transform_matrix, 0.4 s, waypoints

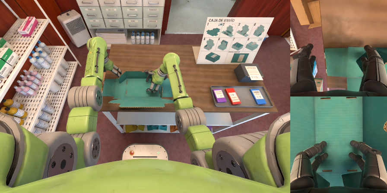R 530 -31 25, 0 40 -92, 100 1 0, 60, tips 18 -38 147, 18 38 147, -18 36 146, -18 -39 146. L 601 241 43, 3 0 -100, 0 -100 0, 126, tips 18 74 147, 18 -74 147, -18 -74 146, -18 73 147. Base. Head 0 63. Camera 92 2 720, 46 0 -89, 0 -100 0
right matrix: -0.005 1.000 -0.004 0.530 0.915 0.006 0.403 -0.031 0.403 -0.002 -0.915 0.025; gripper: 0.060; thumb: 0.018 -0.038 0.147; index: 0.018 0.038 0.147; middle: -0.018 0.036 0.146; ring: -0.018 -0.039 0.146
left matrix: 1.000 0.000 0.029 0.601 0.000 -1.000 0.000 0.241 0.029 0.000 -1.000 0.043; gripper: 0.126; thumb: 0.018 0.074 0.147; index: 0.018 -0.074 0.147; middle: -0.018 -0.074 0.146; ring: -0.018 0.073 0.147
base: 0.000 0.000 0.000
head: 0.000 1.098

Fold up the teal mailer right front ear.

right matrix: 0.000 1.000 0.000 0.528 0.913 0.000 0.408 -0.032 0.408 0.000 -0.913 0.011; thumb: 0.018 -0.039 0.147; middle: -0.018 0.045 0.148; ring: -0.018 -0.036 0.148
left matrix: 1.000 -0.001 0.005 0.562 -0.001 -1.000 -0.002 0.200 0.005 0.002 -1.000 0.046; index: 0.018 -0.073 0.147; middle: -0.018 -0.074 0.147; ring: -0.018 0.075 0.146
